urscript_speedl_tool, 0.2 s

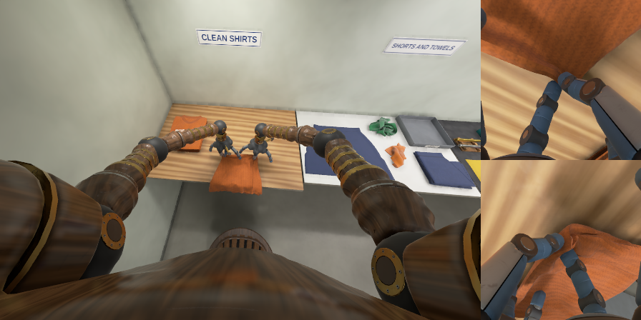R 112 1002 604, -4 100 -3, -31 -4 -95, 1, tips 0 -8 179, 115 0 177, -4 13 181, -116 0 177. L -113 1003 625, 3 100 -3, -31 -2 -95, 0, tips 0 8 182, 116 0 177, 2 -10 184, -116 0 177. Base. Head 5 60. Camera 1873, 0 87 50, 100 0 0

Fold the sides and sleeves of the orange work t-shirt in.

speedl(in_tool([0.041, 0.050, 0.003, 0.00, 0.00, 0.00]), a=5) # right
rq_move(255) # right
set_thumb([0.000, 0.000, 0.000]) # right
set_index([0.000, 0.000, 0.000]) # right
set_middle([0.000, 0.000, 0.000]) # right
set_ring([0.000, 0.000, 0.000]) # right
speedl(in_tool([0.040, 0.055, 0.004, 0.00, 0.00, 0.00]), a=5) # left
rq_move(255) # left
set_thumb([0.000, 0.000, 0.000]) # left
set_index([0.000, 0.000, 0.000]) # left
set_middle([0.000, 0.000, 0.000]) # left
set_ring([0.000, 0.000, 0.000]) # left
set_base([0.058, 0.024, 0.00])
set_head([0.00, 0.00])
